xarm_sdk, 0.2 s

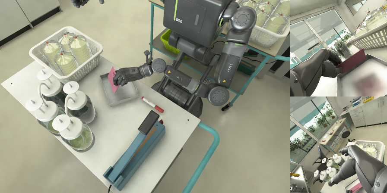R 424 -247 1290, 82 41 -39, 37 -91 -16, 96, tips 15 -12 123, 21 106 124, 4 106 125, -13 107 122, -28 104 102. L 467 -124 930, 48 -38 -79, -63 48 -61, 0, tips 15 -39 124, 24 -54 125, 6 -52 125, -10 -43 56, -22 -42 51. Camera 800 324 1675, -41 -33 -85, -62 78 -1
right.set_servo_cartesian([424.5, -246.6, 1290.0, -157.6, -64.8, 1.8])
right.set_gripper_position(850)
right.move_thumb(14.9, -12.0, 123.1)
right.move_index(21.1, 105.6, 124.2)
right.move_middle(3.9, 106.3, 125.3)
right.move_ring(-12.5, 106.7, 121.6)
right.move_little(-28.2, 104.3, 102.2)
left.set_servo_cartesian([466.6, -123.6, 930.3, -142.3, -0.6, -127.8])
left.set_gripper_position(0)
left.move_thumb(15.0, -39.3, 124.2)
left.move_index(23.9, -53.7, 125.3)
left.move_middle(6.2, -52.0, 125.2)
left.move_ring(-10.4, -43.2, 55.5)
left.move_little(-21.9, -41.7, 51.0)

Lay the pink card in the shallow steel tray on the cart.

right.set_servo_cartesian([424.4, -246.5, 1289.7, -157.7, -64.8, 2.0])
left.set_servo_cartesian([467.1, -128.1, 928.2, -142.1, -0.7, -127.8])
left.set_gripper_position(3)
left.move_thumb(15.2, -47.2, 121.7)
left.move_index(22.8, -50.3, 124.0)
left.move_middle(5.4, -47.9, 123.0)
left.move_ring(-10.6, -43.5, 55.3)
left.move_little(-21.4, -41.7, 50.9)
